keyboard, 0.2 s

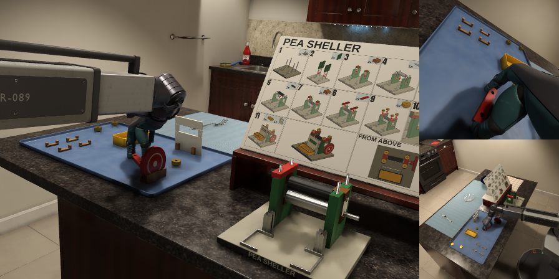R -173 362 991, -5 100 -4, -56 0 83, 67, tips 15 3 122, 23 76 124, 6 93 123, -8 30 74, -17 31 64. Base. Camera 381, 2 29 96, 100 -7 0

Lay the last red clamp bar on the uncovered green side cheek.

> x18 thumb 0 5 -2 index 0 -4 -1 middle 0 -6 -2 ring 0 -1 -2 little 0 -1 -2
